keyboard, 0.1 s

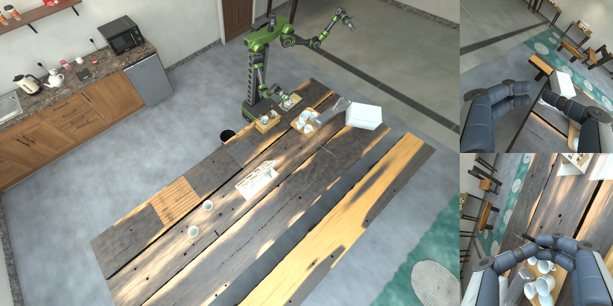R 460 1466 1204, 29 66 -69, -79 58 22, 0, tips 0 -5 128, 12 7 131, -12 4 130. L 1199 1251 2027, 68 51 -52, -38 -37 -85, 14, tips 0 16 129, 12 -15 131, -12 -15 131. Base. Camera 1850, -6 89 46, 100 6 0

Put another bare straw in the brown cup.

R> a7 f7 w20 k4
